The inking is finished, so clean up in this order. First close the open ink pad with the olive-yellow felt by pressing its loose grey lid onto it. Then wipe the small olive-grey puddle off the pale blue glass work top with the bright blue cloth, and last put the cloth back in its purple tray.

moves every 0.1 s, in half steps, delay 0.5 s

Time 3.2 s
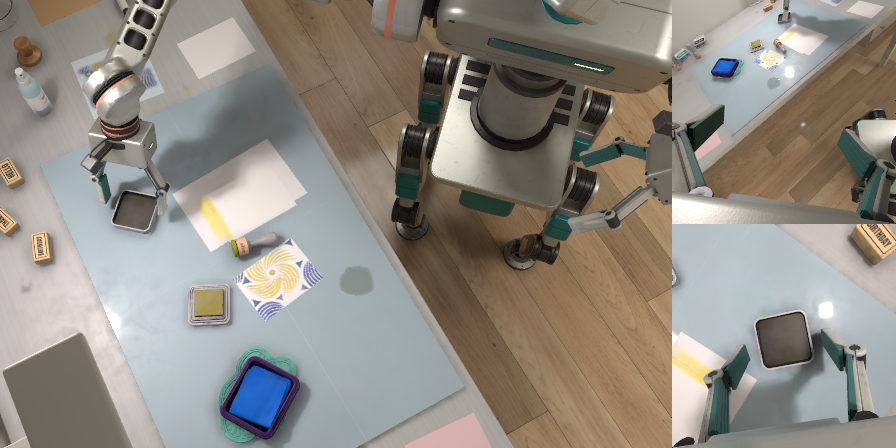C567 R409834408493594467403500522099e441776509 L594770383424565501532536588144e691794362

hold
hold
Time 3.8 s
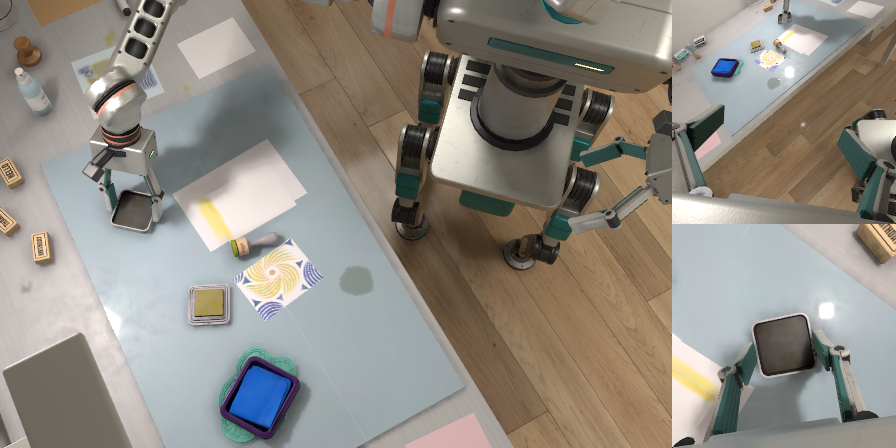C567 R408837407493594467403500522075e441779508 L594770383424565501532536588144e691794362

R505442496 L384532492514500508500e411542490
R514428492499500497500 L374534494516502509496e404548495
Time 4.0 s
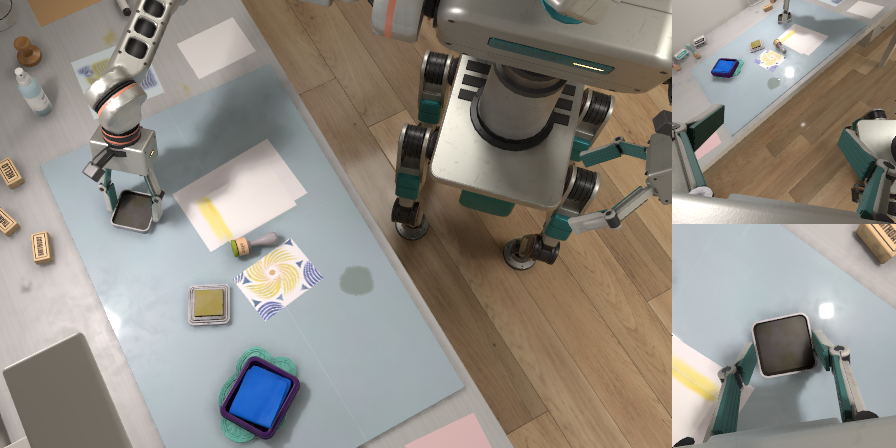C567 R408837407493594467403500522075e441779508 L594770383424565501532536588144e691794362

R531420486499500495500 L370534493515500511500e400550502
R550424478497502489500 L368534492515500511496e404548509
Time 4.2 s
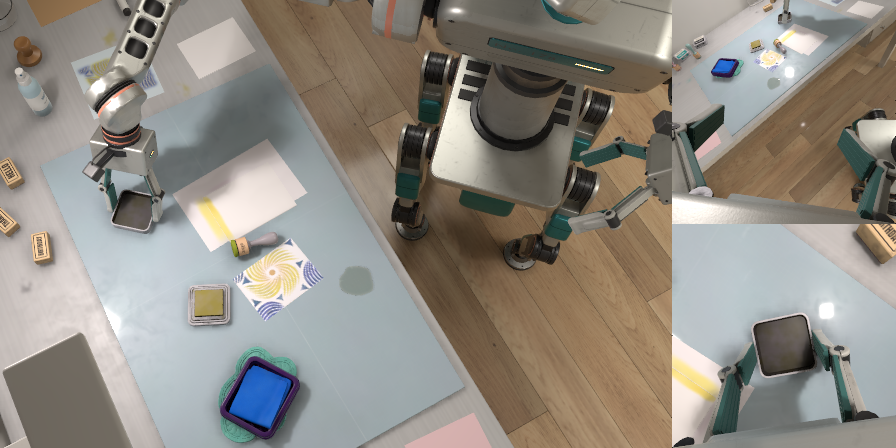C567 R408837407493594468403500522075e441779508 L594770383424565501532536588144e691794362

R568442470496502486500 L368534492515500511500e405548516
R580456466497502485500 L367534490516500512495e407548520
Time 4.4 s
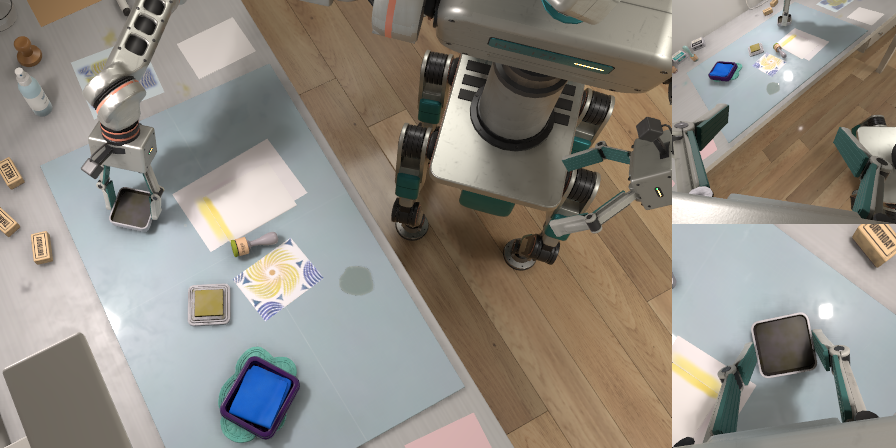C567 R408833407492594467403500522075e441779508 L586772382423563504532533589136e687796361

R586468464497502485500 L366534491516500512500e407548524
R587470463496502484500 L366536491516500512496e408544530
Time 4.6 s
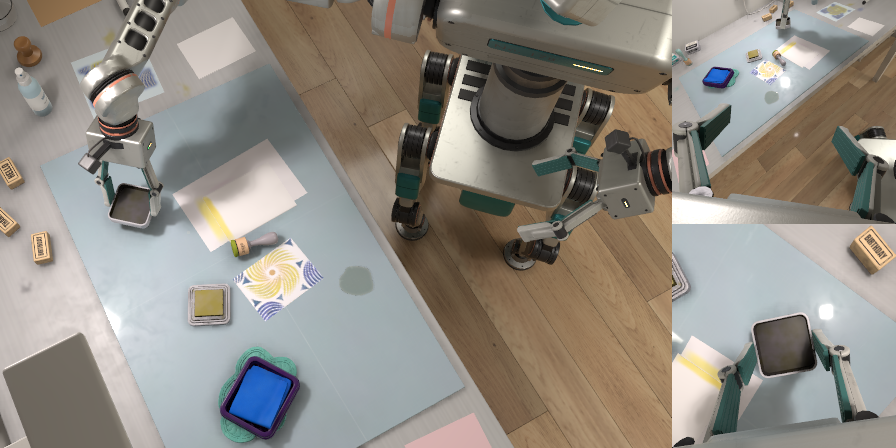C567 R410827406493594467403501522075e440780507 L575775381421561508531529590132e679800360

R587472463496502484500 L368534492516500512500e408540534
R588472461496502484500 L368534492516498512496e410536540
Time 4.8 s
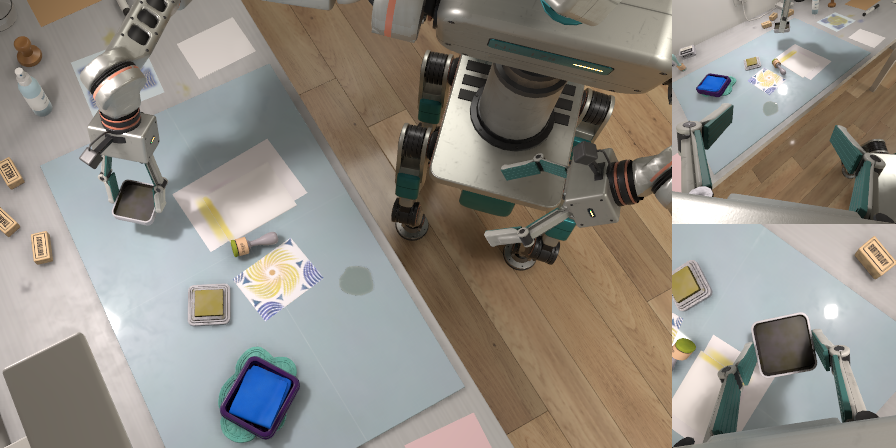C567 R414820404496594466403504523075e440782505 L563778381420559510531526592128e670803361

R588472461496504484500 L369534491515498511500e410532543
R588474461496504484500 L367536490515498511496e408528546
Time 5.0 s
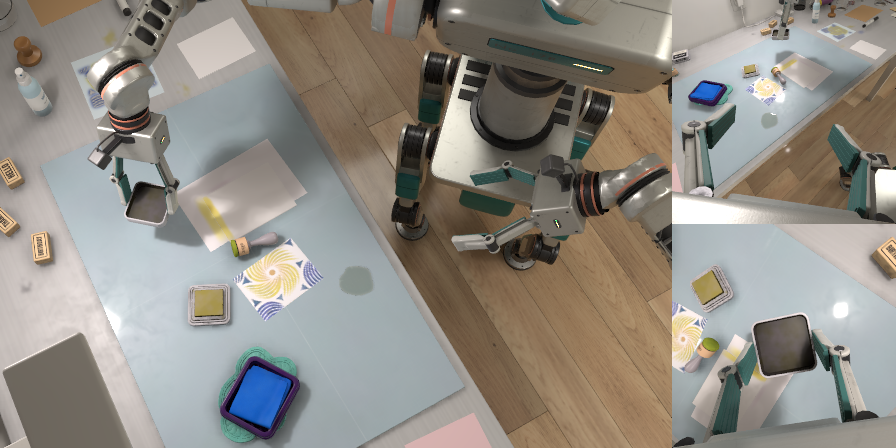C567 R422817401500594465403509524075e440785501 L551781380418556514530522593123e662807362

R587472463496504484500 L366534491515500511500
R587472463496502484500 L366534491516500512496
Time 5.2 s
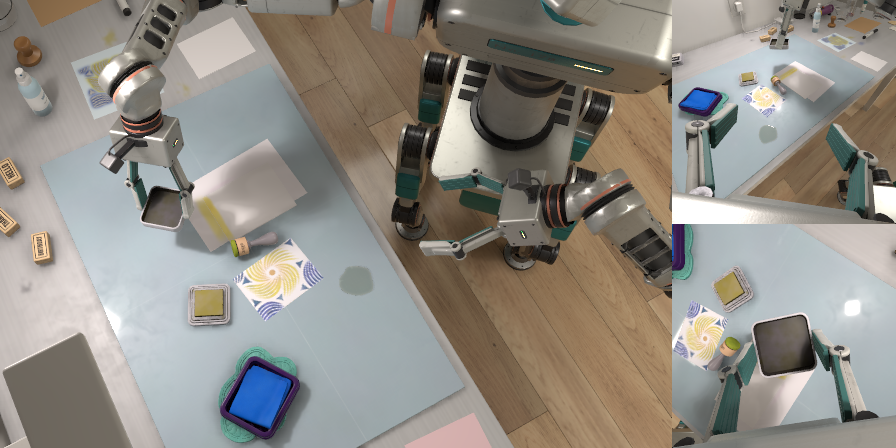C567 R429814398504593464404513524075e440787498 L540784379417552517530518594119e654811365

R587472463496502484500 L368534492516498512500
R580474466495502485500 L377534493515498511500e432482532
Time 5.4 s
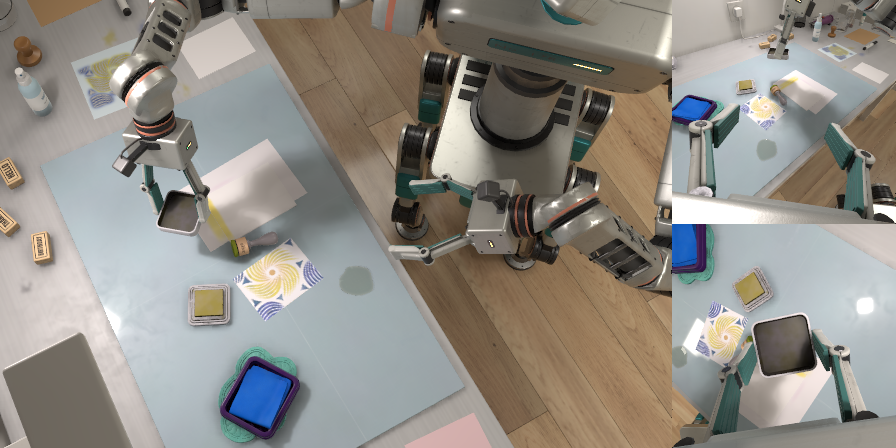C567 R439811394509592463405519525075e440790492 L525788378415548520530513595114e641815370

R555482477497502489500 L413522493509498508500e471464502
R528490488 L457510494e510454471
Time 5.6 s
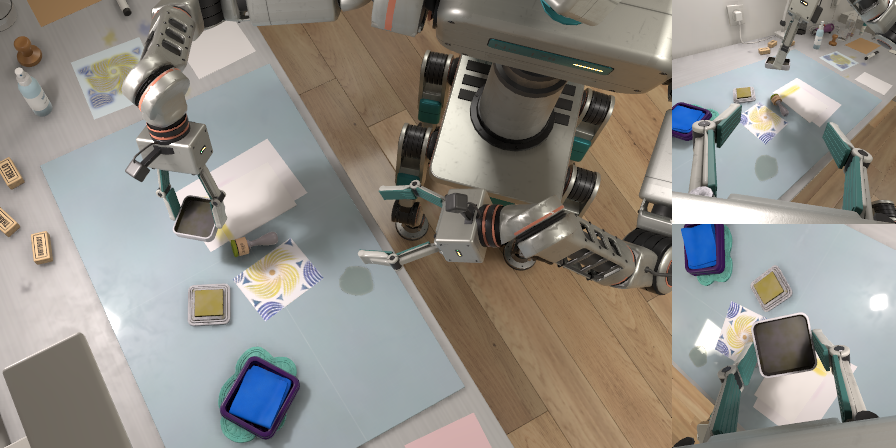C567 R445809391512592462406523526075e440791490 L516790378414546522530510595110e637816372

Le531452458
Le538448455
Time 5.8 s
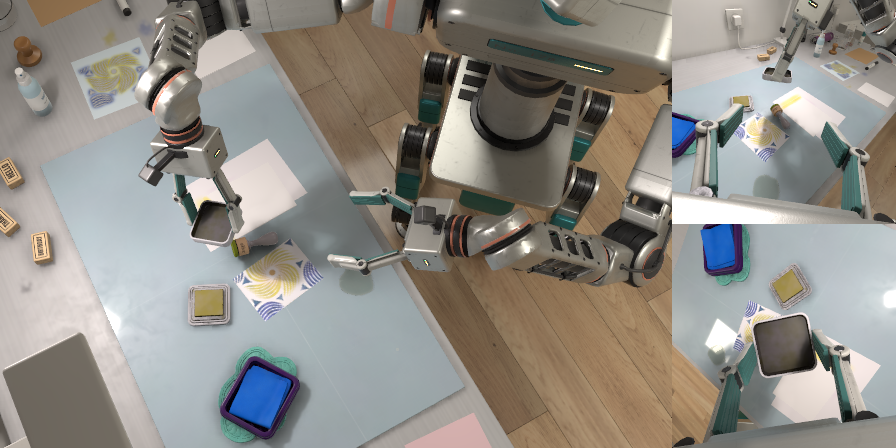C567 R454806387517590460408529527075e440794483 L502794377412541525530505595106e625817378

Le536442458
Le533438464
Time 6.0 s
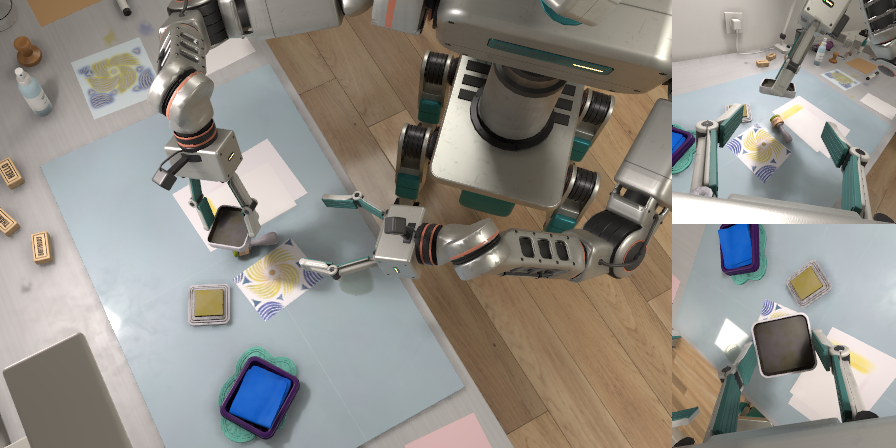C567 R460804385519589459409532527075e441794481 L494796377412538527530503595106e622816379

L501500498e529436466
Le526432471
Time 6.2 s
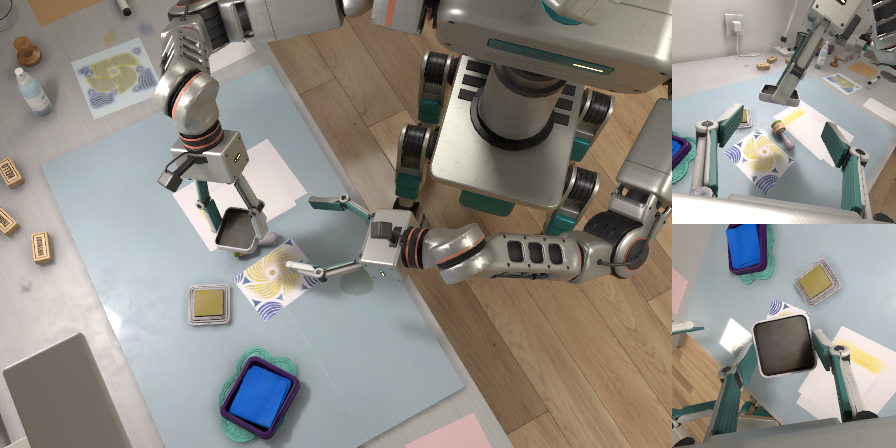C567 R462803384521589459410533527075e441795478 L491797376411537527529502596106e623809376

R503500499 L498502499502500501494e519434476
R520492493 L468510500503500502500e484458500
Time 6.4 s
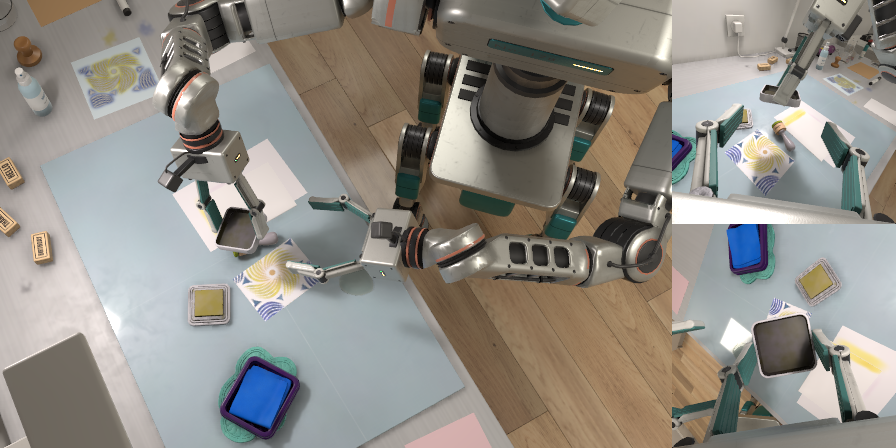C567 R462804384521589459410534527075e441795478 L491797376411537526529502596106e625807374

R546482485499500497500 L430522505505500503490
R556480479 L410530512505500503500
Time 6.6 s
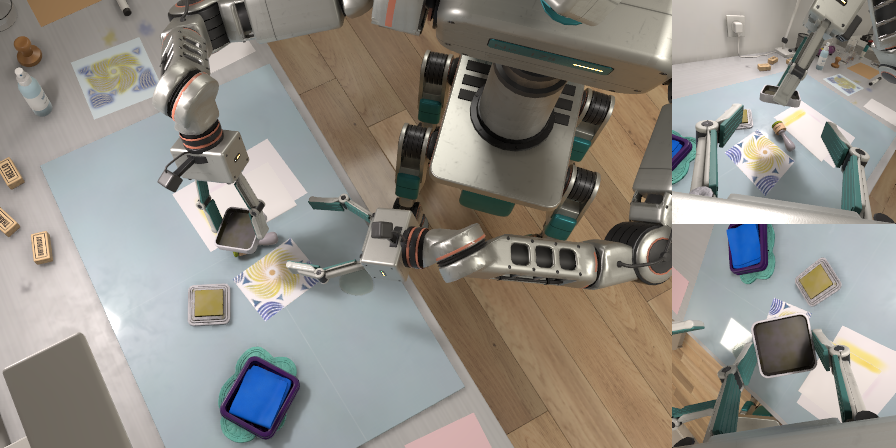C567 R462803384521589459410534527075e441795479 L491797376411537526529502596106e628802370

R552482482 L414530517
R534484490 L444518513
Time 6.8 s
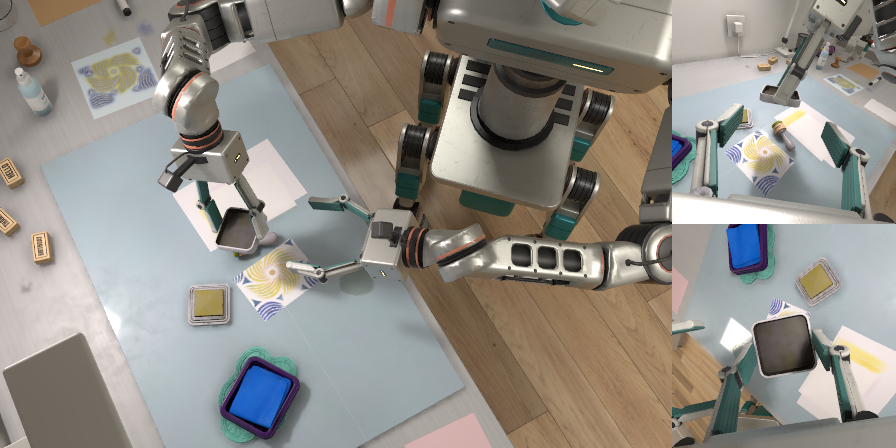C567 R462804384521589459410534527075e441795478 L491797376411537526529502596106e630796367

R518492497 L472508509
hold
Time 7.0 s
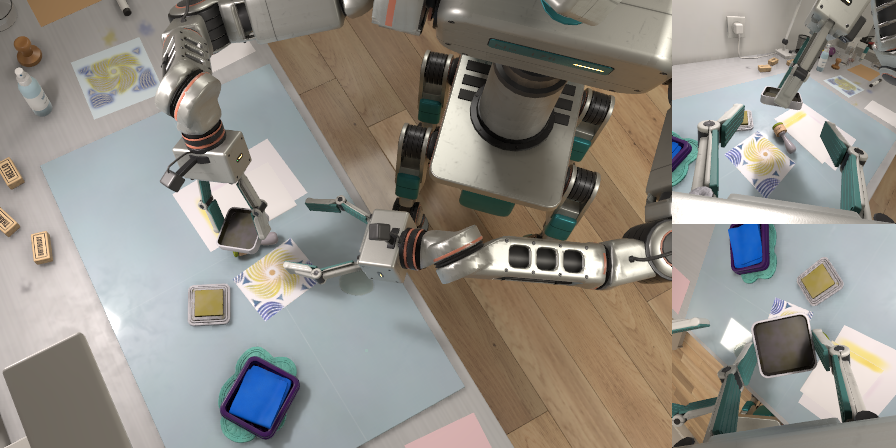C567 R463803383521589459410533527075e441795478 L488798376410536526529501596097e630791366

hold
hold
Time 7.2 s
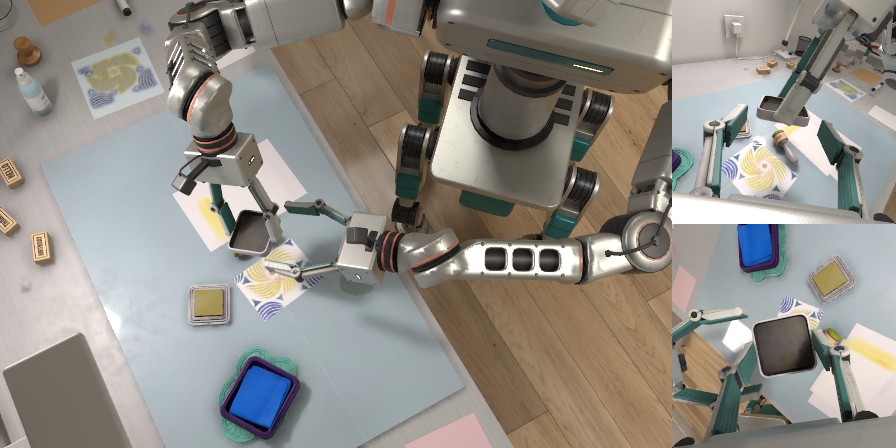C567 R469801381521589459410534527075e442795474 L480801377410535528529500596096e623792370

L499500502500500500469
L500500500
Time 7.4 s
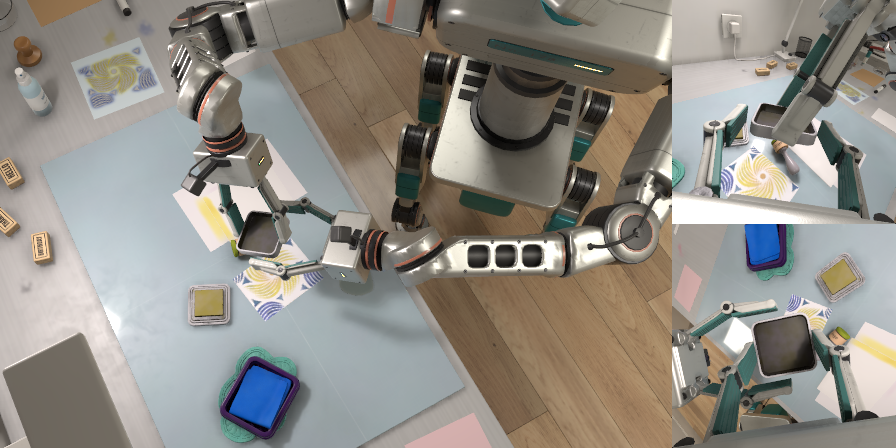C567 R472800381521589459410534527075e442795471 L475802379410534528529500596096e616792375

hold
hold
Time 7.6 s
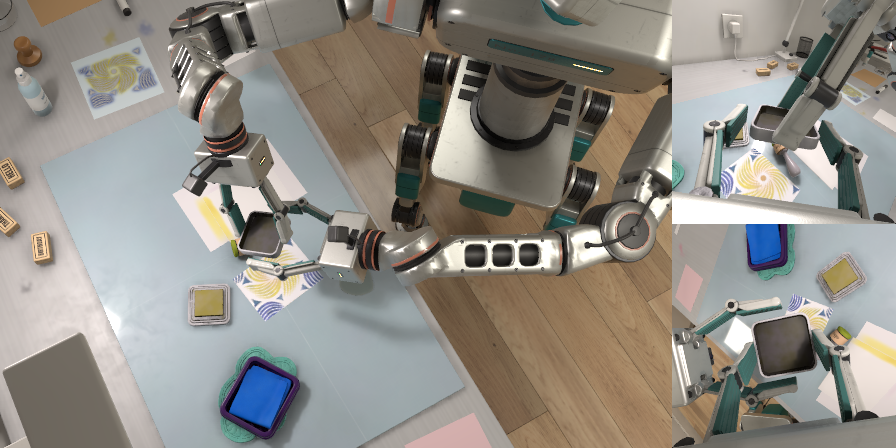C567 R472800380522588459410535527075e442795471 L474803379410534527529500596096e615792375

hold
hold
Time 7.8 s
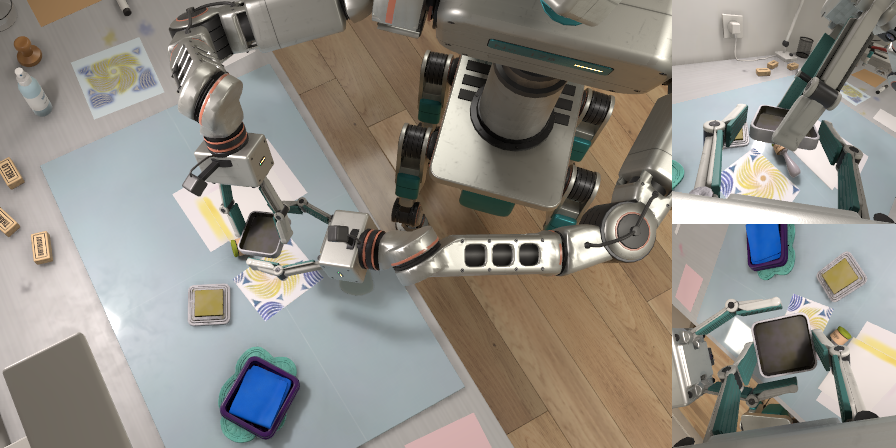C567 R472800380522588459410535527075e442795471 L474803379410534527529500596096e615792375

R500500500500500500519
hold
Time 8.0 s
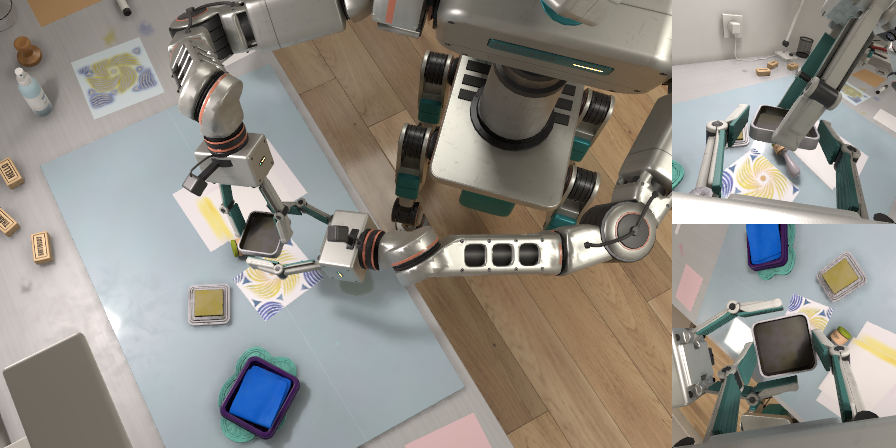C567 R472800380522588459410535527075e442795471 L474803379410534527529500596083e615792375

hold
hold
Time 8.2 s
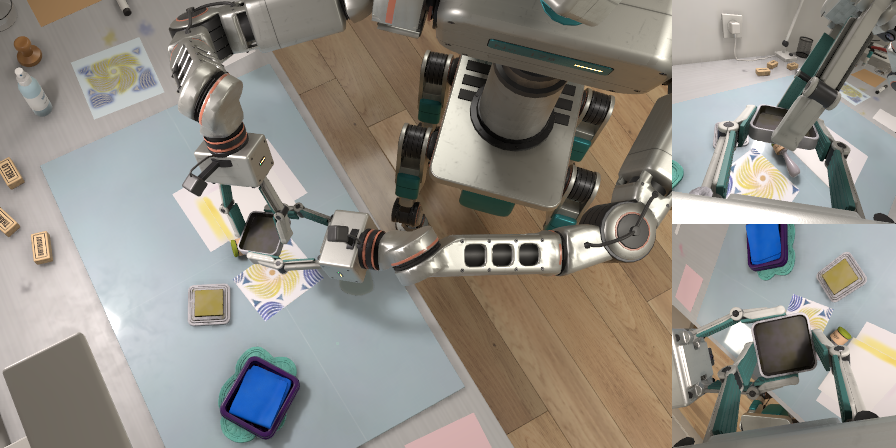C567 R472800380522588459410535527075e442795471 L474803379410534527529500596075e615792375

hold
hold
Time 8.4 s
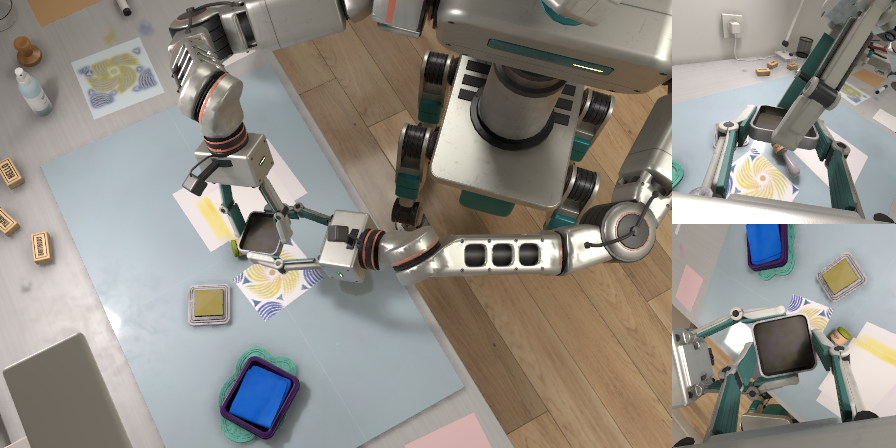C567 R472800380522588459410535527075e442795471 L474803379410534527529500596075e615792375

R500498500
R495484501508496498500
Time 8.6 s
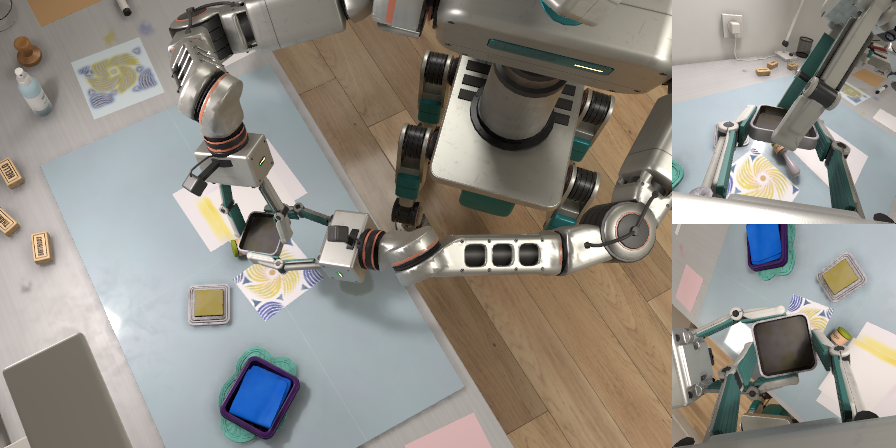C567 R472800380522588459410535527081e442795471 L474803379410534527529500596075e615792375

R487466502517492494503
R478446501528490491500
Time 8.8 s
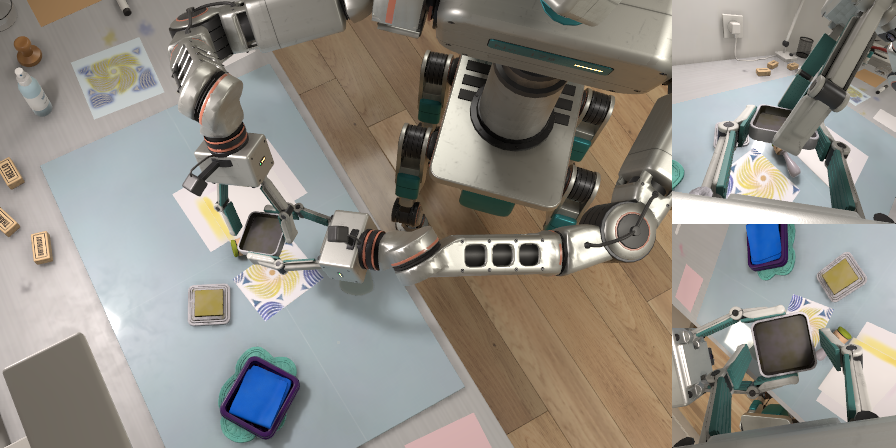C567 R472800380522588459410535527094e442795471 L474803379410534527529500596075e615792375

R476432502536488491504
R476428502536486491500 L500500500526490492500
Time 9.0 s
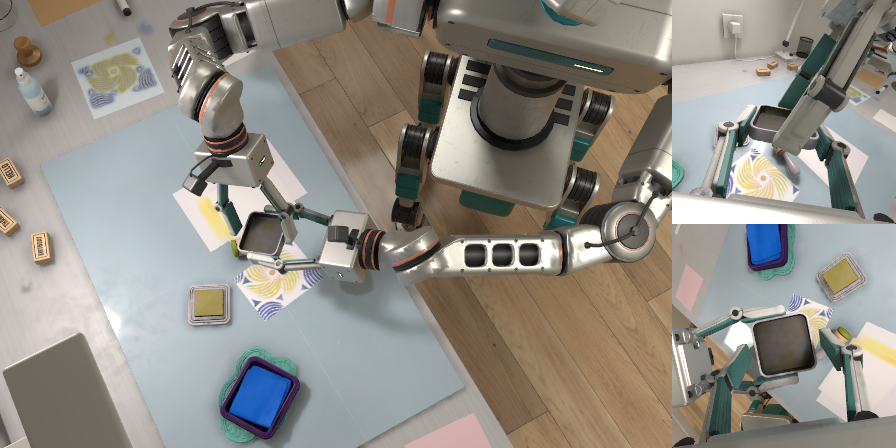C567 R472800380522588459410535527094e442795471 L474803379410534527529500596075e615792375

R477432503533488491500 L500500500562476481500
R483452502522492494500 L500500500595464472500
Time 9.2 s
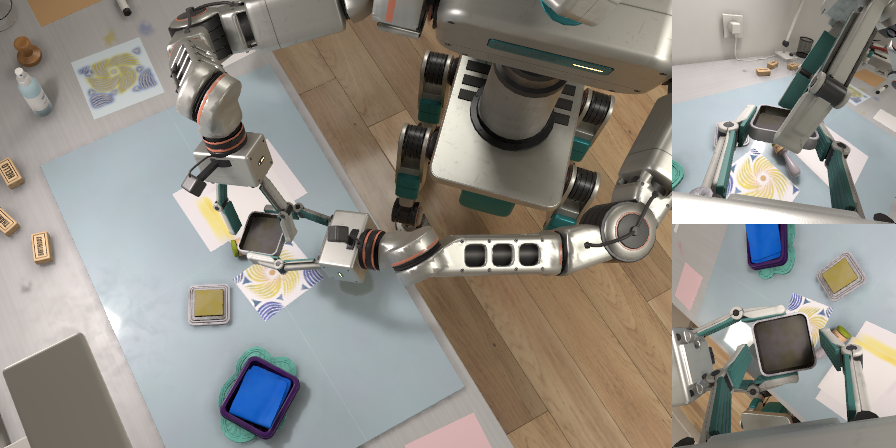C567 R471799381523589461410535527094e442794471 L474803379410534527529500596075e615793375

R490474501 L500500500611458468500
L500500500618456465500
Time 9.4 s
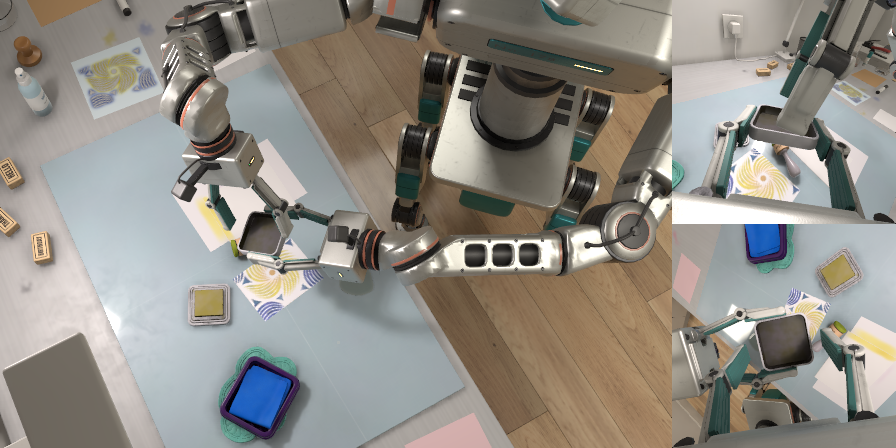C567 R469794381527592470410535527098e442788467 L474803379410534527529500596075e615792375

L500500500619454463500
R500500500500500500500 L500500500621454464500
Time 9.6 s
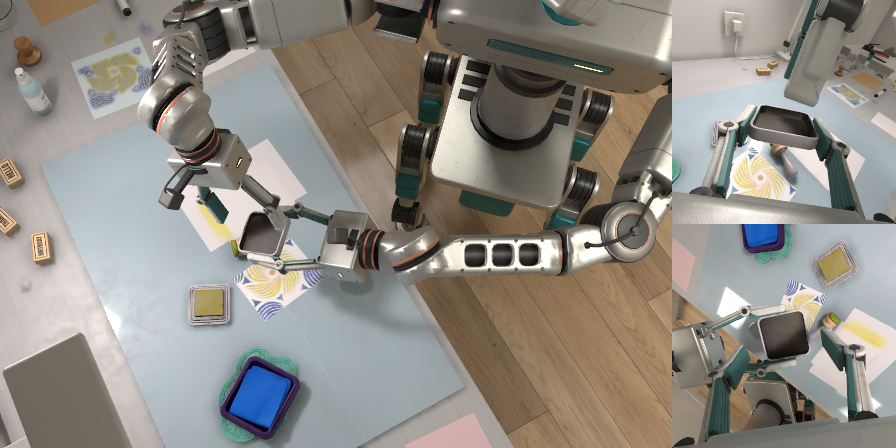C567 R467786381532594485410535527098e444774460 L474803379410534527523485596075e615792375

L500500500621454464500
L500500500621454464500
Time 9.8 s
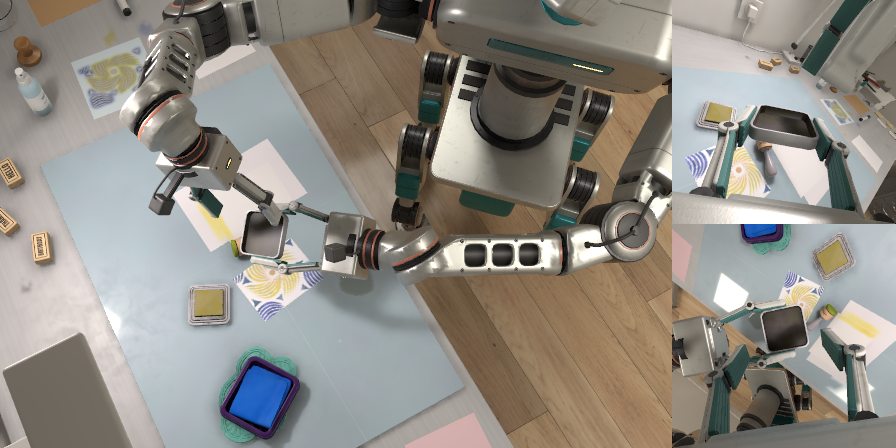C567 R466783381533594489410535527098e445770458 L474802379410534527513461591075e615792375

L500500500622454462500
L500500500622454462500
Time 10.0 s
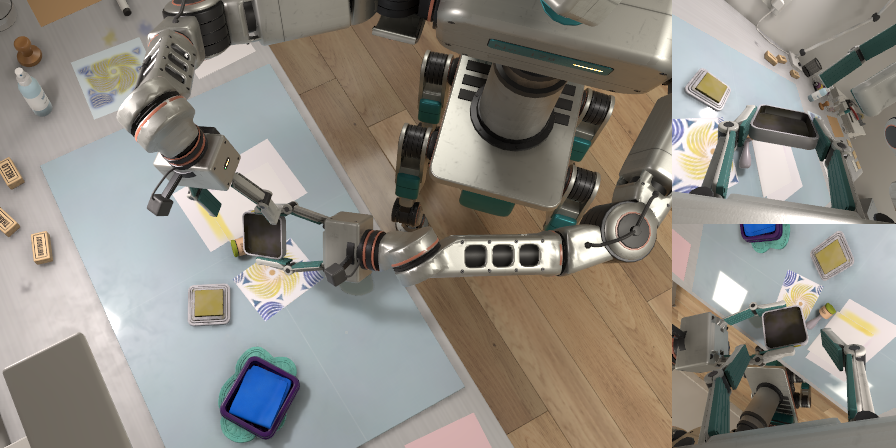C567 R466783381533594490410534527098e445768458 L474803379410534527496430572075e616792375

L500500500621454464500
L501500498621454464500
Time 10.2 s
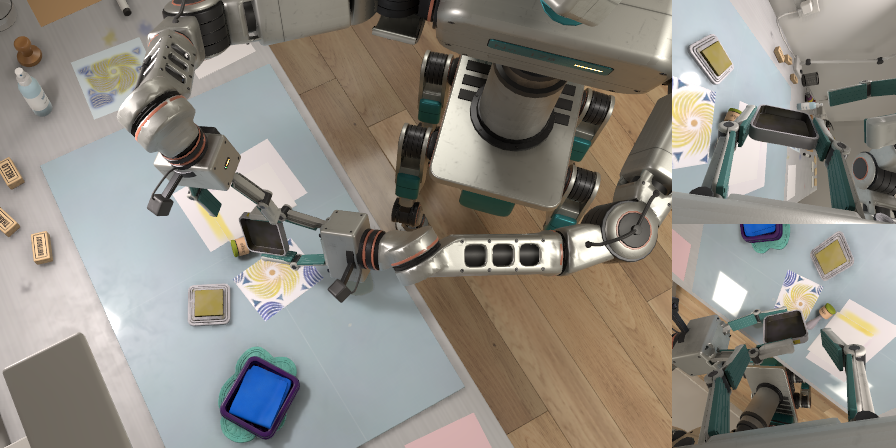C567 R466783381533594490410534527098e445768458 L474803379410534527475408531075e616791375

L501500498621454464500
R504514500e497500505 L500500500615458465500
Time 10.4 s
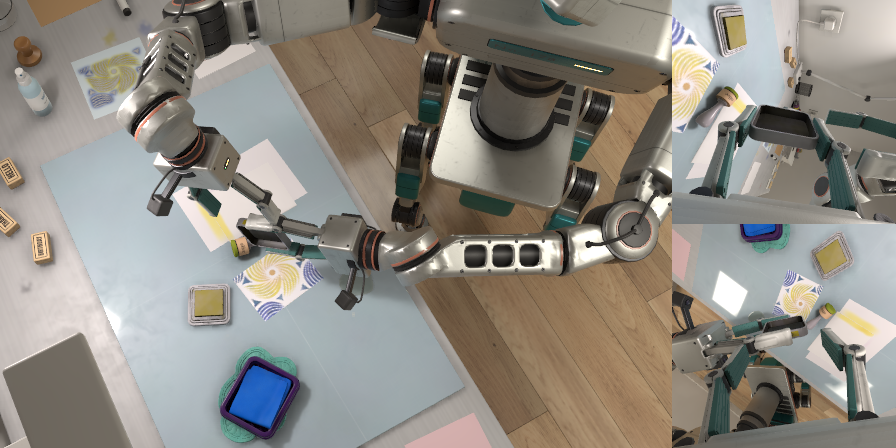C567 R466783381533594490410534527098e445768458 L474803379410534527465406502075e616791375

R511532497500500500497e496510507 L500500500604462468500
R517556494e493522512 L500500500574472476500
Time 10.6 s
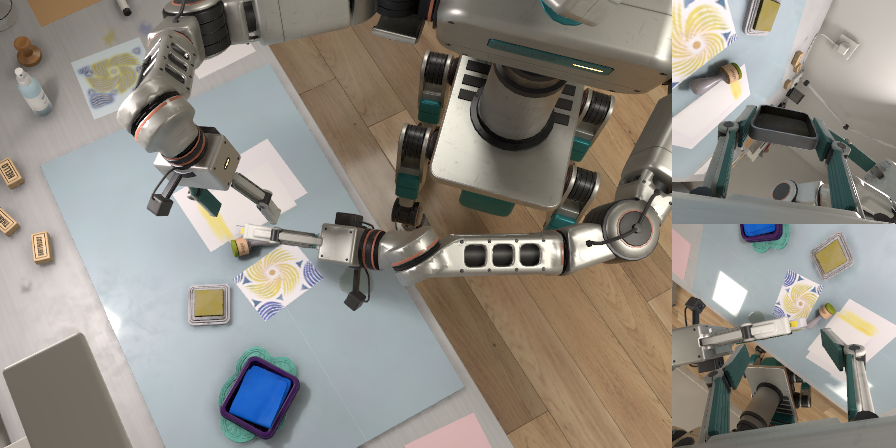C567 R466783381533594490410534527098e445768458 L474803379410534527457417463075e616790375

R525572494e493534512 L500500500540484486500
R525574494
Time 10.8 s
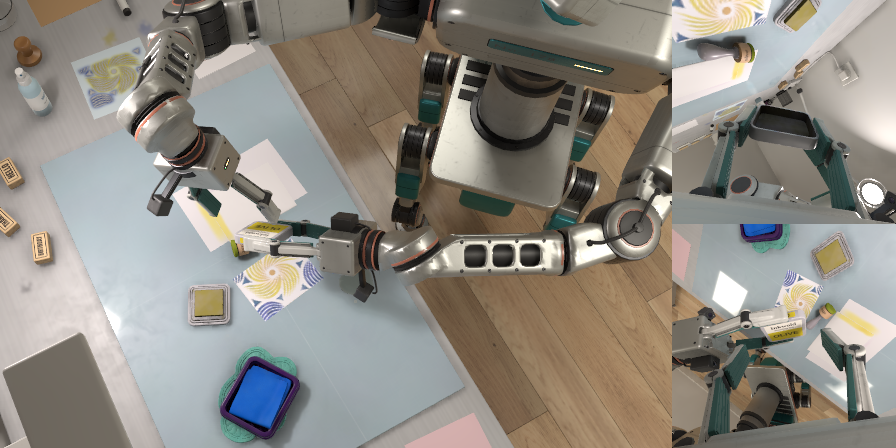C567 R466783381533594490410534527098e445768458 L474803379410534527457442431075e616790374

R525566494
R516544496
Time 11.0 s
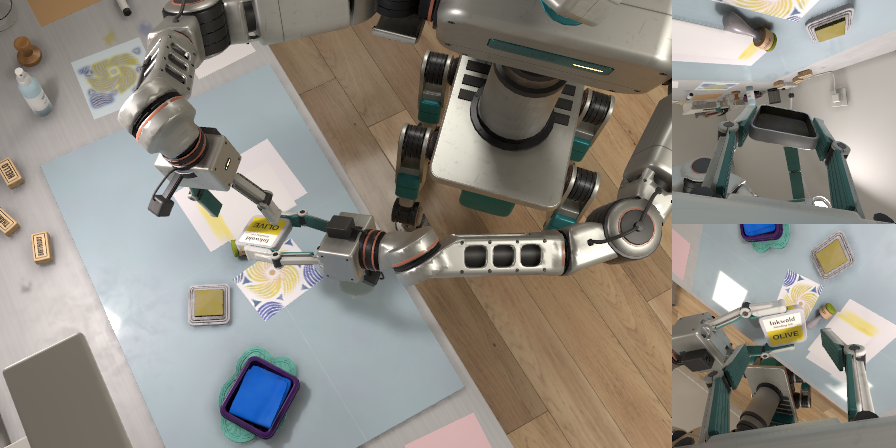C567 R466784381533594490410534527098e445768458 L474803379410534527463474411075e616789374

R508524498
hold
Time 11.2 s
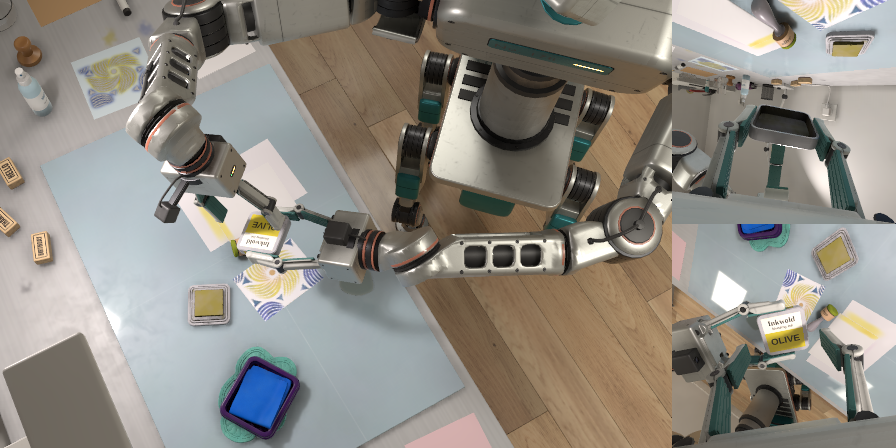C567 R468789380533594490410534527095e445770459 L474803379410534527470497405075e616788374

hold
hold
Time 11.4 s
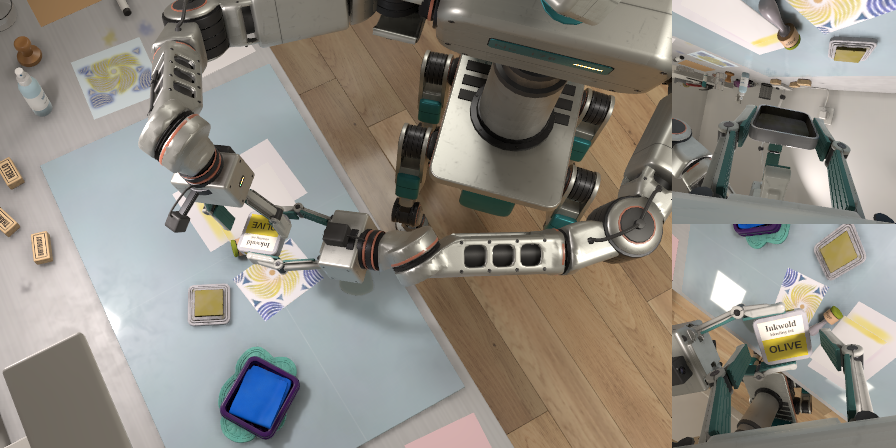C567 R470796380533594490410534527095e444773460 L474803379410534527471500404075e616787374

R500500500500500500471
hold
